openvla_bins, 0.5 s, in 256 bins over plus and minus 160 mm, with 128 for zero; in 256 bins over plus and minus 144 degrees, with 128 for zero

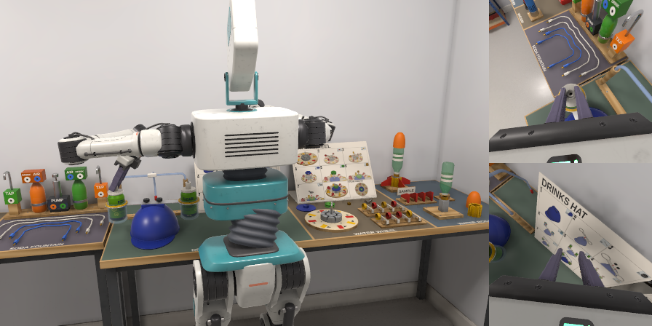R -19 -32 1831, -28 80 53, 73 -19 66, 42. L -527 97 1588, -51 81 31, 17 -26 95, 21. Base. Camera 693, -1 -97 -26

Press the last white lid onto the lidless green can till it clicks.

128 128 128 128 128 128 83 128 136 130 128 128 128 0 128 128 128
